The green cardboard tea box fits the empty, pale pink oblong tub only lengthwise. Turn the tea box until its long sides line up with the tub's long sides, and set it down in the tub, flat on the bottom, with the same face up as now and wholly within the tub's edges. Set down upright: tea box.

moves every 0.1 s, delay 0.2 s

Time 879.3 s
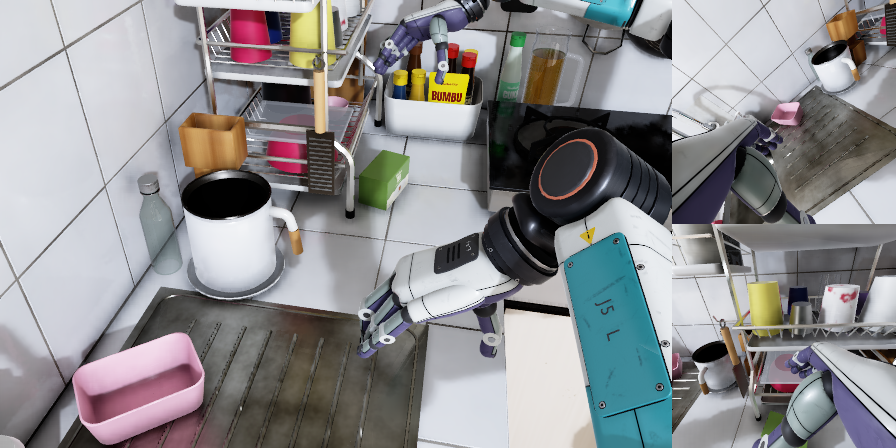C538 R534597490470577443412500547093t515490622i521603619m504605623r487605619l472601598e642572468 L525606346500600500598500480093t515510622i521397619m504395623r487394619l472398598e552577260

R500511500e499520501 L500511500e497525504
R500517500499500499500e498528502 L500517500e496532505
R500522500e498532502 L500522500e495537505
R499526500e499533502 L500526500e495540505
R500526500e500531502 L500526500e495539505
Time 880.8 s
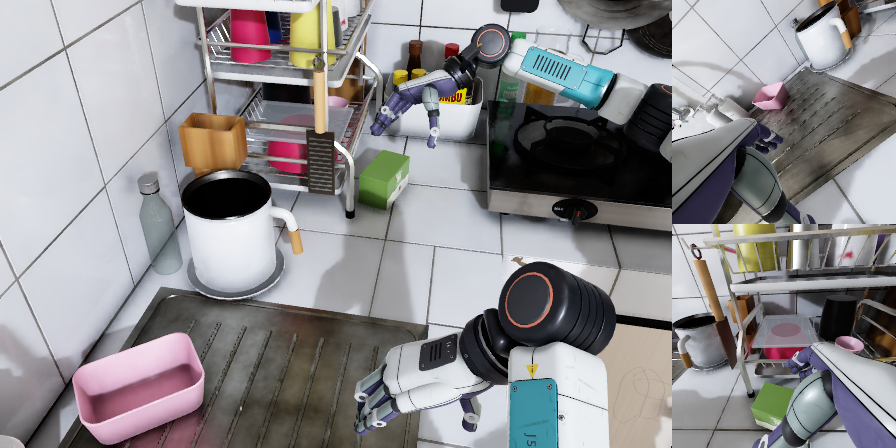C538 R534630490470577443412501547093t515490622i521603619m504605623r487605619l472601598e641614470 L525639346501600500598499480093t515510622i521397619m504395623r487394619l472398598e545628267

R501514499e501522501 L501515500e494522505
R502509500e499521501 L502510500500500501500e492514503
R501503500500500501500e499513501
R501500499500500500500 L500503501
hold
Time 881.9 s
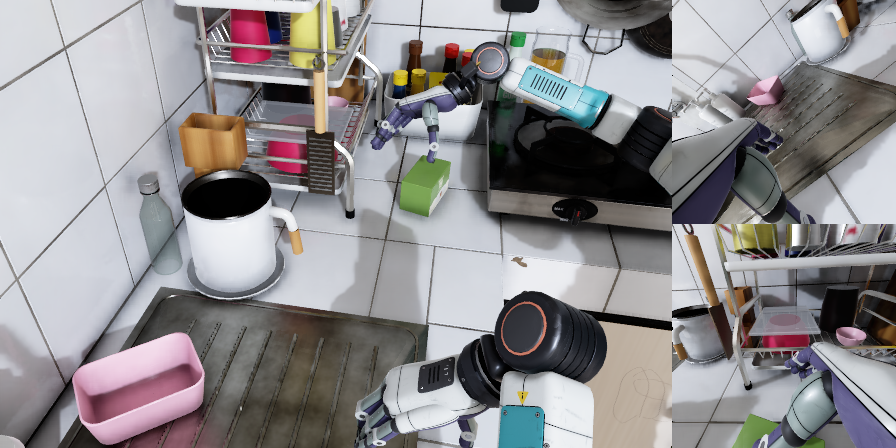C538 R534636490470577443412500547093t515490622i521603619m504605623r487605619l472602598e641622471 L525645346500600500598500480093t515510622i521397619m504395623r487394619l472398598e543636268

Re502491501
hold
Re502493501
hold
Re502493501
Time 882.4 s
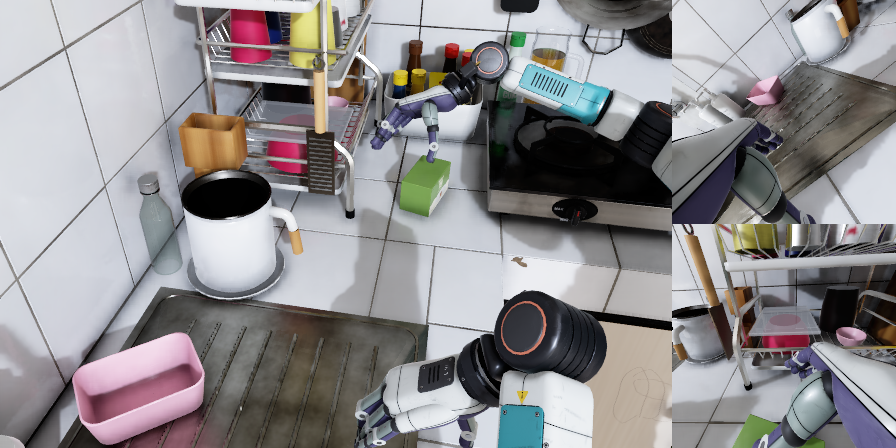C538 R534636490470577443412501547093t515490622i521603619m504605623r487605619l472602598e642619471 L525645346500600500598500480093t515510622i521397619m504395623r487394619l472398598e542636269

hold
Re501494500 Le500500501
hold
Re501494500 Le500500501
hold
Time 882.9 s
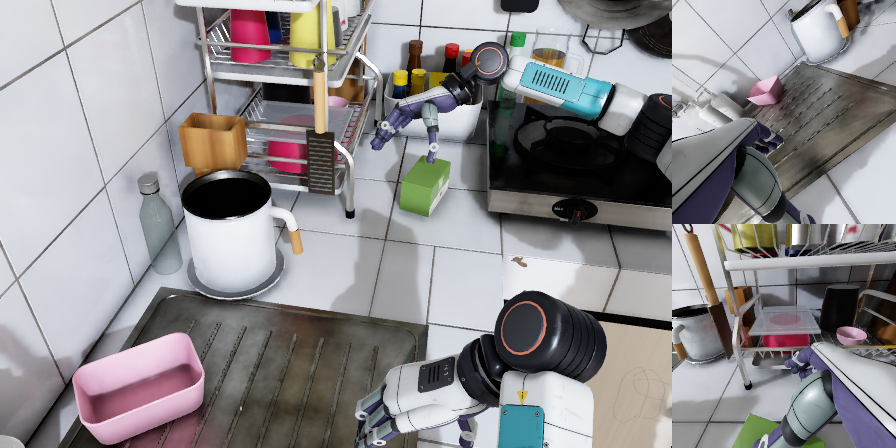C538 R534636490470577443412500547093t515490622i521603619m504605623r487605619l472602598e643616471 L525645346501600500598500480093t515510622i521397619m504395623r487394619l472398598e542636269

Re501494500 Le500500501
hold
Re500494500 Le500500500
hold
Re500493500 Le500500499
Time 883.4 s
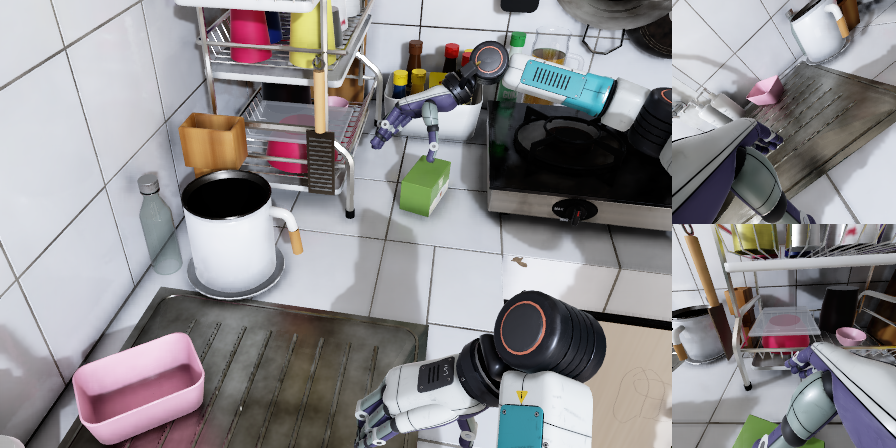C538 R534636490470577443412501547093t515490622i521603619m504605623r487605619l472602598e643613471 L525645346500600500598500480093t515510622i521397619m504395623r487394619l472398598e542637269

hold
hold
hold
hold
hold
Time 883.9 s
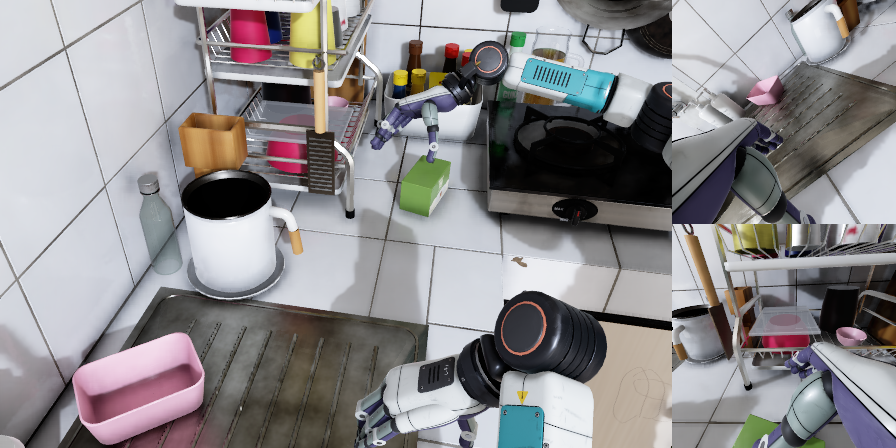C538 R534636490470577443412500547093t515490622i521603619m504605623r487605619l472602598e643611470 L525645346500600500598500480093t515510622i521397619m504395623r487394619l472398598e542636269

R509502499t500502500i500498501m500498500r500498500l500498501
R517504498t500506500i500495502m500494500r500494500l500496502
R521505497t500509500i500492502m500491500r500491500l500494503
R521507497500499501500t500510500i500491503m500489500r500490500l500494503
R518513498t500503500i500498500m500499500r500495500
R514518498i500504499m500499500r500501500l500504498
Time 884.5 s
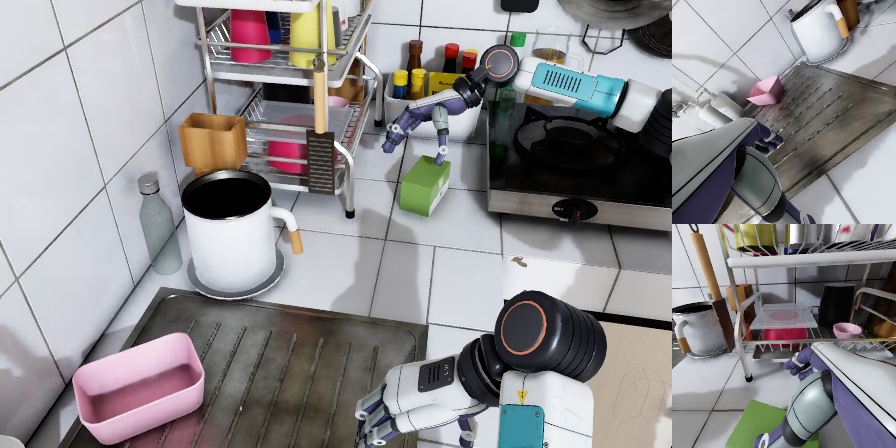C538 R540638489470577443412500547088t515496622i521598621m504599623r488599620l472598600e649614470 L525645346500600500598500480093t515510622i521397619m504395623r487394619l472398598e542636269

R508518498t500502500i500501500m500498500r500499500l500503499
R503516500t500504500i500496501m500495500r500496500l500499500
R500510500t500504500m500495500r500496500l500499501
R500505500t500504500i500495501m500495500r500496500l500499501
Rt500503500i500495501m500495500r500496500
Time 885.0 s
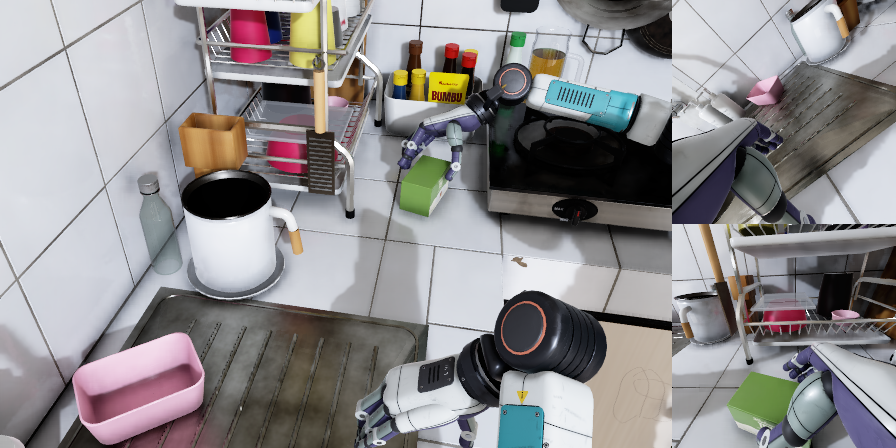C538 R546647489470576443411500546076t515502622i521594622m504592623r488592620l472595602e656619470 L525645346500600500598500480093t515510622i521397619m504395623r487394619l472398598e542636269

R500501500t500503500m500495500r500496500l501498501
Ri500495501m500495500r500496500l501496502
Rt500503500i500495500m500495500r500496500
Rm500495500r500496500l500496502
Rt500503500i500497500m500495500r500496500l500496502
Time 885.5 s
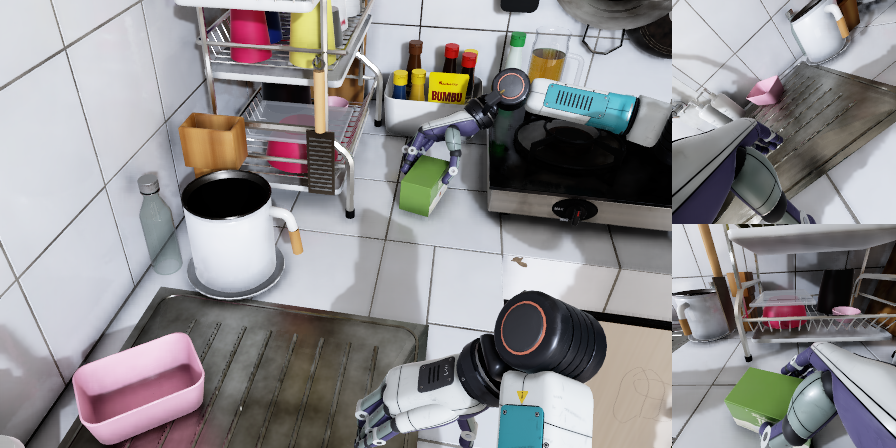C538 R546648488470576443411500546065t515506622i521588623m504585623r488587620l472594602e656619470 L525645346500600500598500480093t515510622i521397619m504395623r487394619l472398598e542636269

Rt500503500i500496500m500495500r500496500l500496501
Rt500499500i500495500m500500499r500496500l500496501
Rm500501500r500495500
Rt500501500i500501500m500499500r500495500l500501500
Rt500508499i500499500m500498500l500498501
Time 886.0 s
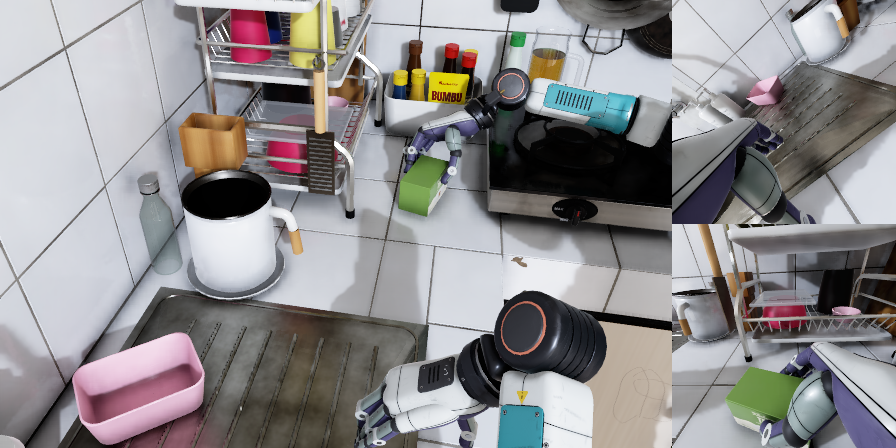C538 R546648488470576443411500546058t515508622i521581623m504581623r488581620l472587605e656619470 L525645346500600500598500480093t515510622i521397619m504395623r487394619l472398598e542636269

R501500500t500512499i500496500m500496500r500498500l500495502
Rt500514498i500494500m500496499l500491502
Ri500493500m500495499r500497499
hold
Rt498511498r500496499
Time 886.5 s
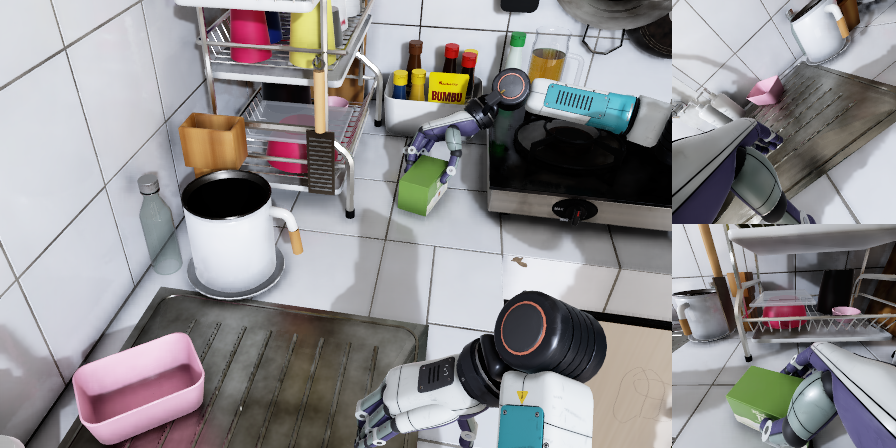C538 R546648488470576443411500546055t517511622i521581623m504580623r487579620l472580607e656619470 L525645346500600500598500480093t515510622i521397619m504395623r487394619l472398598e542636269

hold
R500494500 L499498495
R499485500 L497494485e502489482
R496471498 L495491476e505479469
R494459496 L494488470e508474462
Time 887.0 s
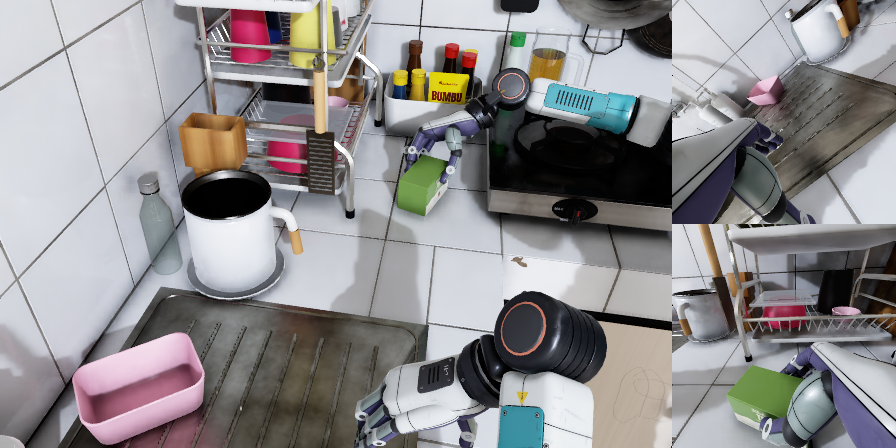C538 R546647489470576443411500546055t517511623i521581623m504580623r487579619l472579607e655619470 L525644344501600500598499480093t515510622i521397619m504395623r487394619l472398598e543635265

R490456489500501500500 L494488468e512473459
R485463477 L493488468e516472459
R484472465500503500500t497511498r501497500 L494488470e516479466
R484485458500505500500 L495490474e514489474
R482495454500505500500 L496494483e509497485
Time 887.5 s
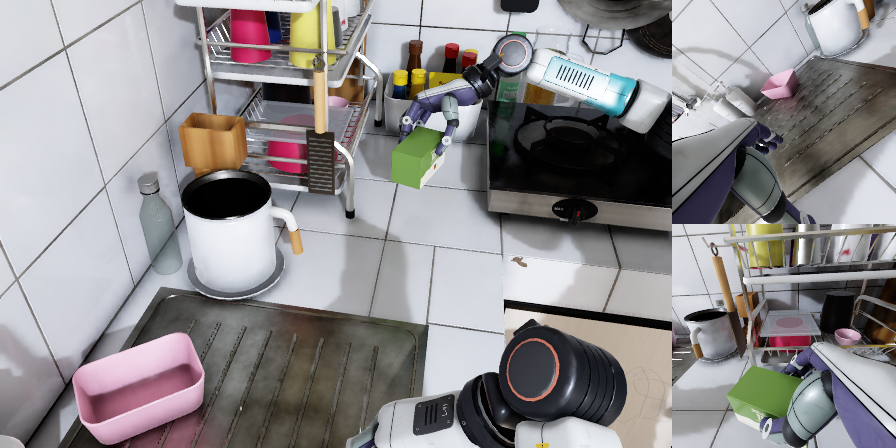C538 R540627481469577443412500548055t517511623i521581623m504580623r487579619l472579607e651614470 L522638328500600500598500480093t515510622i521397619m504395623r487394619l472398598e550621244

R482497451500505501500 L498496492
R482498450500505501500
R482499451499505500500
R481499452499506500500
R480499452500506501500e479482498
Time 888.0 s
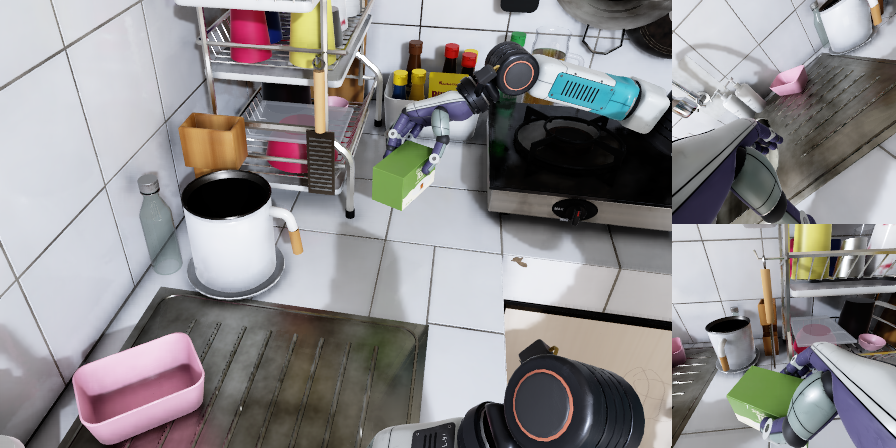C538 R531624455463577447417499556055t516511623i521581623m504580623r488579619l472579607e647612470 L520636321500600500598500480093t515510622i521397619m504395623r487394619l472398598e553620240

R478499453500505500500
R477498455499505500500t496511498l501499500
R474500456499506500500
R471499458500506500500e458475489
R470499459500505501500e457474485
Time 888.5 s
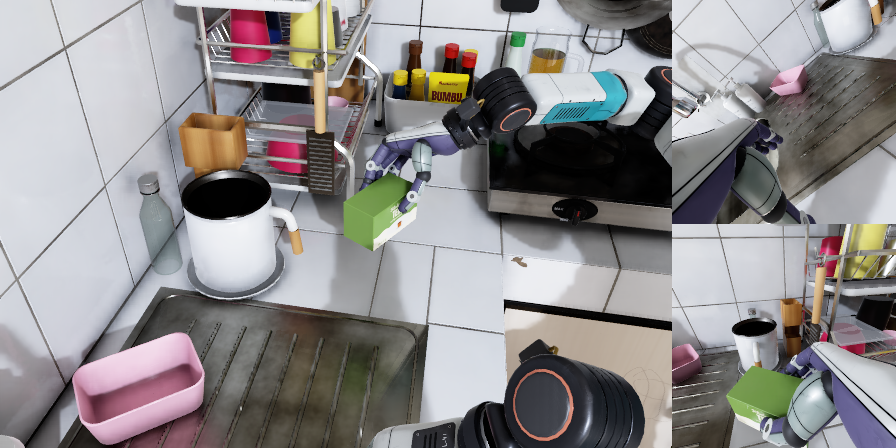C538 R520624431459577451423499564055t516511623i521581623m504580623r488579619l472579607e635603469 L520636321500600500598500480093t515510622i521397619m504395623r487394619l472398598e553620240

R469498461500506501500e455476481
R465499463500506500500e452479477
R462500464500505500500e451483473 L499500500
R460500466500505501500e453486470 L500500499
R459500469500506501500
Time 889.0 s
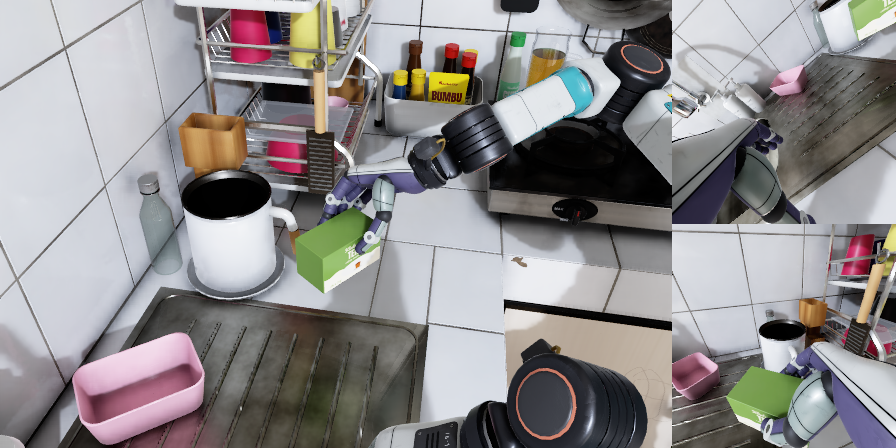C538 R501624406453577456431499572055t515511623i521581623m504580623r488579619l473579607e606588456 L520636321500600500598500480093t515510622i521397619m504395623r487394619l472398598e553620240

R459500471500506500500
R459499472500506500500
R459499472500506501500t498511498l499499500e461498459
R458500473500505501500e462501456
R457500473500505501500e465505454
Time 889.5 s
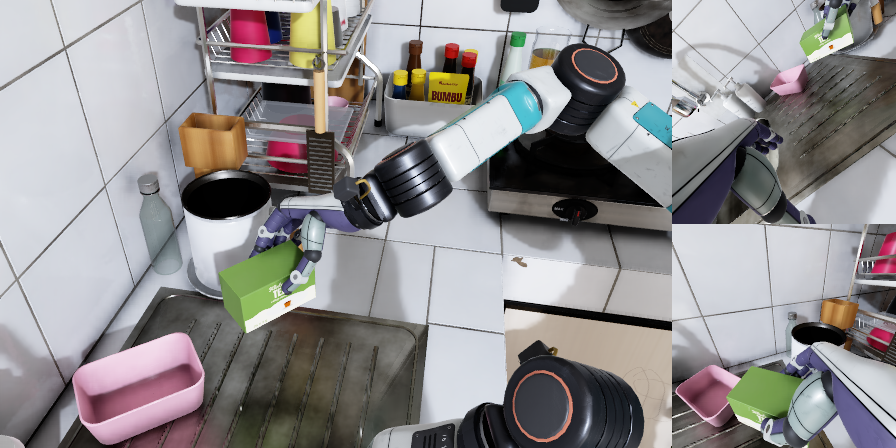C538 R480625391449577461438499579055t515511623i521581623m504580623r488579619l473579607e586585439 L520636321500600500598500480093t515510622i521397619m504395623r487394619l472398598e553620240

R457499473500506501500e467507449
R458501473500506500500 L500499500
R459501475500505500500
R465504480500503501500
R474508487
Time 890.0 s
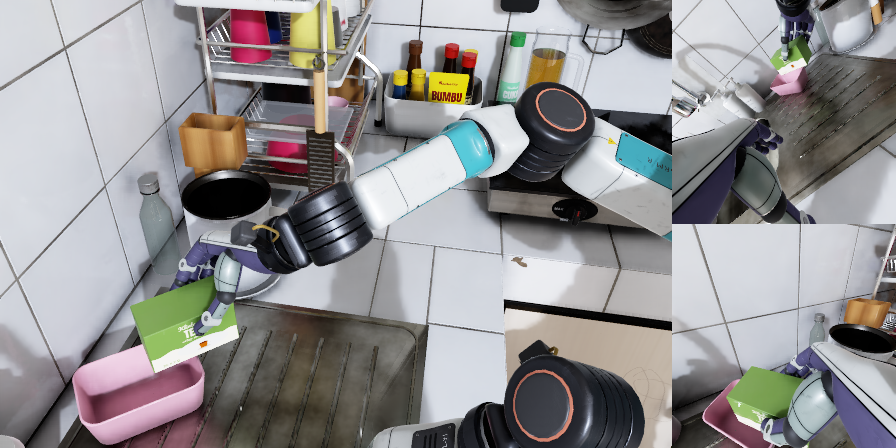C538 R456625375445577466447499585055t515511623i521581623m504580623r488579619l472579607e567588412 L520636321500600500598500480093t515510622i521397619m504395623r487394619l472398598e553620240

R484507494501501501500
R493502499
hold
Rt499511498r500497500
hold
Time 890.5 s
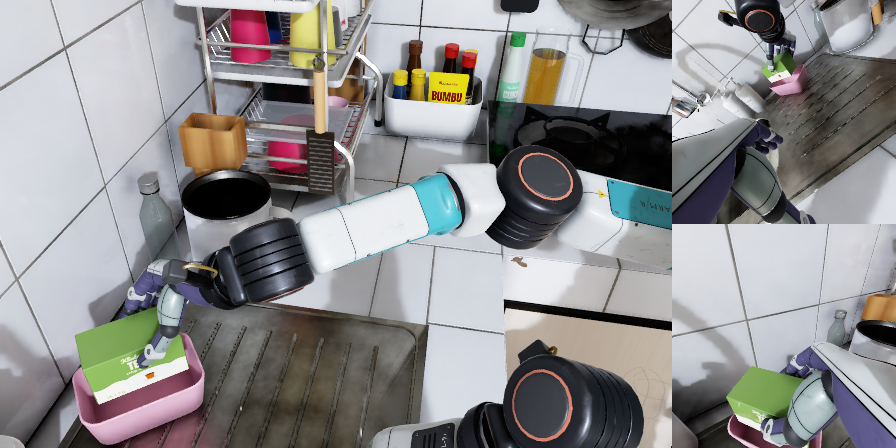C538 R444629367444577469449498586055t515511623i521581623m504580623r488579619l472579607e560597393 L520636321500600500598500480093t515510622i521397619m504395623r487394619l472398598e553620240

hold
hold
hold
R501498500
hold
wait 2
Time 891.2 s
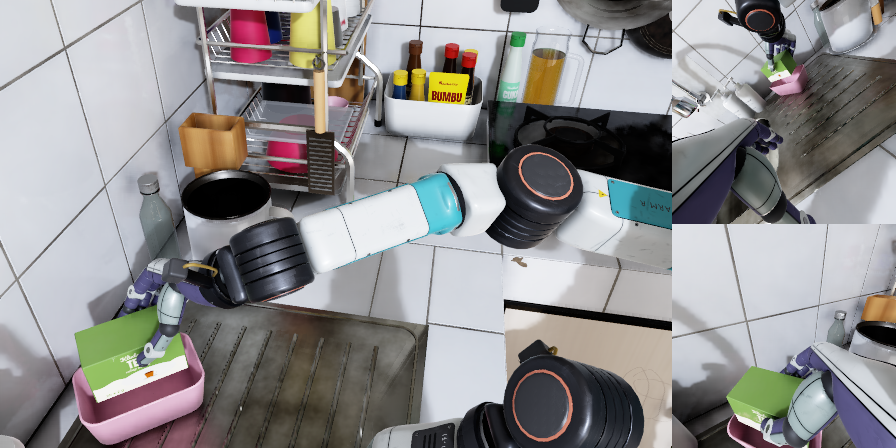C538 R444628368444576469450498586055t516511623i521581623m504580623r487579620l472579607e560597393 L520636321500600500598500480093t515510622i521397619m504395623r487394619l472398598e553620240

R499507500
R498515499
R497521498
R498523499
R500524500
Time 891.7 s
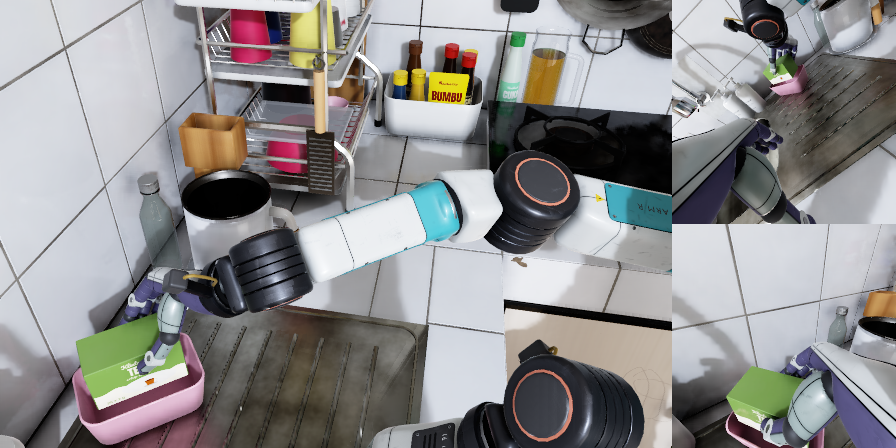C538 R443634367444577469449498586055t516511623i521581623m504580623r487579620l472579607e559601392 L520636321500600500598500480093t515510622i521397619m504395623r487394619l472398598e553620240

R500523500e500509502
R500518500e499505499
R501512499
R501507500
R501505500
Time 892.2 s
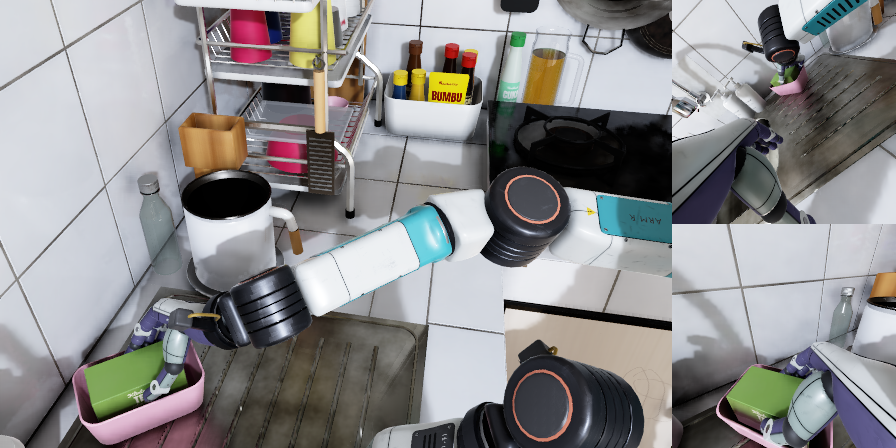C538 R443645367444576469449498586055t516511623i521581623m504580623r488579620l472579607e559605393 L520636321501600500598500480093t515510622i521397619m504395623r487394619l472398598e553620240

R500505500
R500505500
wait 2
R500504500t498505499i500496500m500498500r500499500l500499500
R500503500t499500500i500499500m500501500r500501500l499500500
Rt500499500i500501500l500501500
R500502500m500501500r500501500
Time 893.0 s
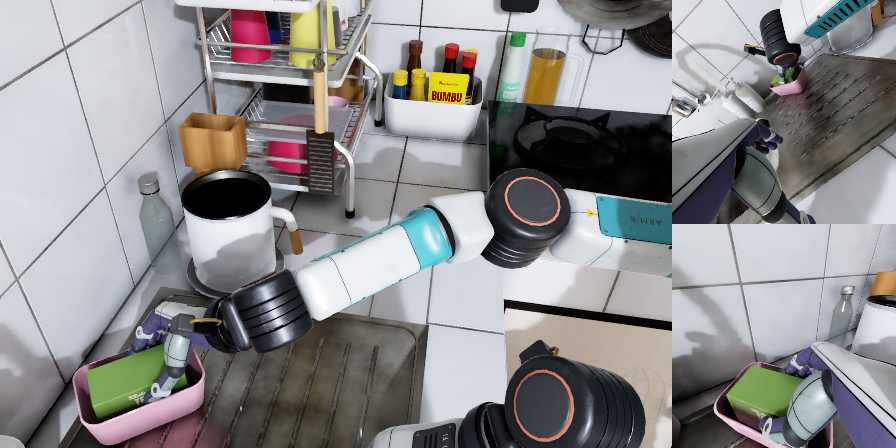C538 R443646367444577469450498586055t517511623i521581623m504580623r488579620l473579607e559605392 L520636321500600500598500480093t515510622i521397619m504395623r487394619l472398598e553620240

Rt500498500i500501500m500502500r500502500l500501500
R500500500t499497500r500502500l499502500
R500498500t499495500i500502500m500504500r500504500l499503500
R500494500i500501500m500503500
R500486500t498492499i500503500m500507500r499507499l500503499
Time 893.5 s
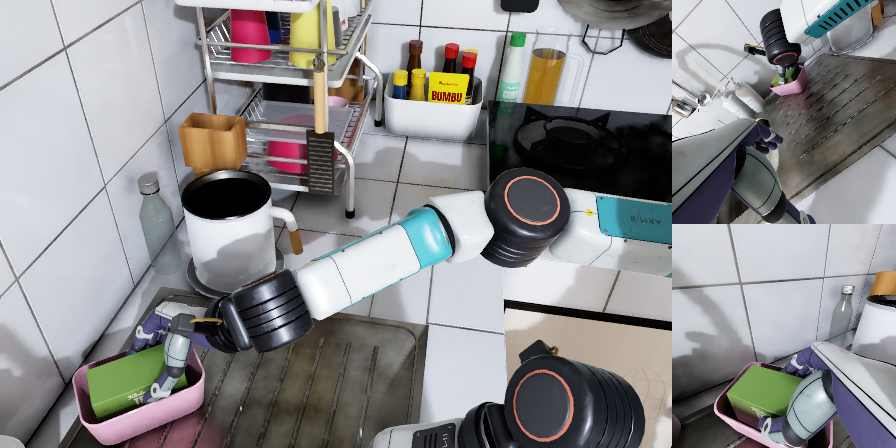C538 R443646367444577469450498586057t518511623i521584623m504581623r488580620l473581606e559605393 L520636321500600500598500480093t515510622i521397619m504395623r487394619l472398598e553620240

R501478500t498495499i500501500m500504500r499507499l500501500
R505470500i500504500m500505500r500507500l500504499
R511464501i500504499r500504500l499505498
R517461502t499497500i500507499m500506500r500506500l500508497e510470516
R520464501t500493500i500509498m500508500r500507500l499510496
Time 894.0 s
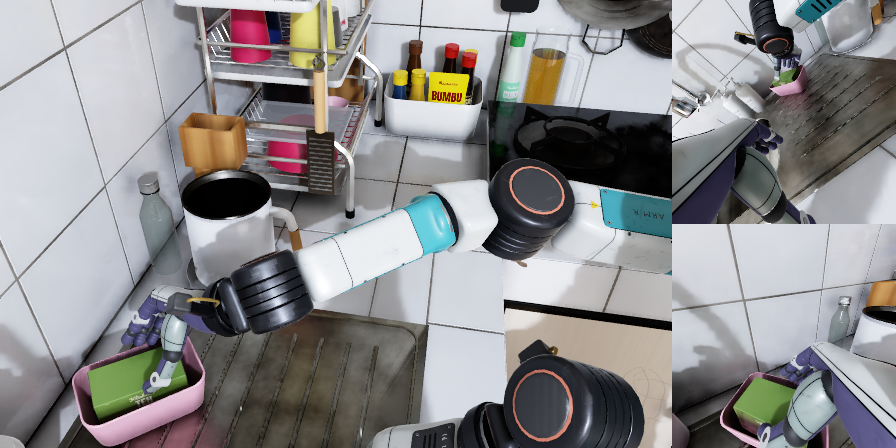C538 R444635367444576469450498586069t516504622i521588623m504589623r488590619l473586605e560598395 L520636321500600500598500480093t515510622i521397619m504395623r487394619l472398598e553620240

R517472501t500490500i500510498m500510500r500506500l499510496
R512482501t500489500i500510497m500511500r500509500l499508496
R507491500i500506498m500508500r500509500l500506497
Rr500506500
Rt500498500r500503500
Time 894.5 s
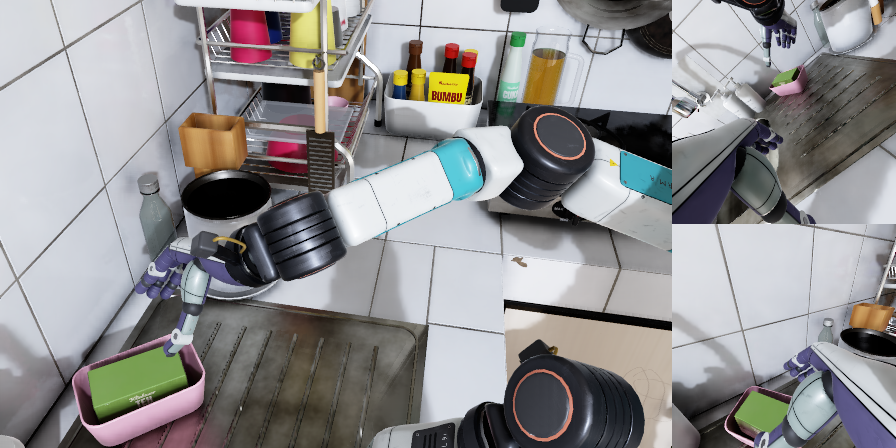C538 R453620368444576469450498586093t515493622i521602620m504602623r488601620l472599600e565588402 L520636321501600500598499480093t515510622i521397619m504395623r487394619l472398598e553620240

hold
hold
hold
hold
hold
